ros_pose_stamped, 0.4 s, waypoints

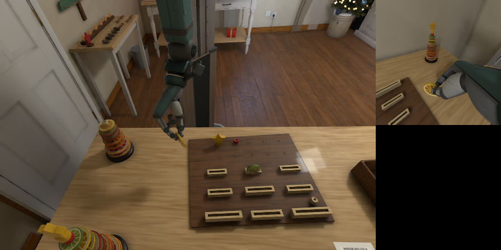R 293 -421 161, 53 -4 -85, -24 -97 -11, 0, tips 15 41 124, 16 56 125, 6 45 63. Base. Camera 597 -621 564, -55 43 -71, 67 74 -7
pose: {position: {x: 0.2933, y: -0.4209, z: 0.1606}, orientation: {x: -0.952, y: 0.130, z: -0.277, w: 0.018}}
gripper: {position: 0.0000}
thumb: {thumb_x: 0.0151, thumb_y: 0.0412, thumb_z: 0.1241}
index: {index_x: 0.0163, index_y: 0.0558, index_z: 0.1252}
middle: {middle_x: 0.0064, middle_y: 0.0448, middle_z: 0.0629}
base: {forward: 0.0000, left: 0.0000, turn_left: 0.000}

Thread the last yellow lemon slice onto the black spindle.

pose: {position: {x: 0.2374, y: -0.4483, z: 0.1864}, orientation: {x: -0.826, y: 0.368, z: -0.427, w: 0.010}}
thumb: {thumb_x: 0.0161, thumb_y: 0.0515, thumb_z: 0.1202}
index: {index_x: 0.0180, index_y: 0.0450, index_z: 0.1214}
middle: {middle_x: 0.0064, middle_y: 0.0452, middle_z: 0.0622}
base: {forward: -0.0002, left: 0.0000, turn_left: 0.000}
